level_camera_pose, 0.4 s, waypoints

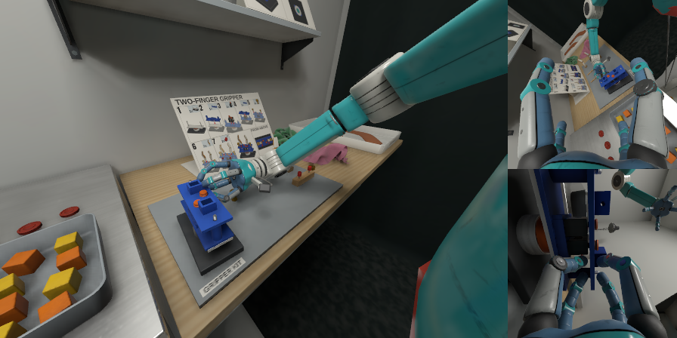R -111 215 323, -82 -2 -58, -40 -70 59, 23, tips 0 -19 123, 18 0 123, 0 18 123, -18 0 123. L -298 -84 101, 66 46 60, 67 0 -74, 126, tips 0 73 123, 73 0 123, 0 -73 123, -73 0 123. Base. Head -42 28. Camera 1182, 0 47 88, 100 0 0
R472554331418498442460430559023t500500500i500500500m500500500r500500500 L425479275566546560567500426126t500500500i500500500m500500500r500500500 B500500500 E500500

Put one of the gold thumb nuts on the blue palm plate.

R474553332418498442460430559023m500500501r499500500
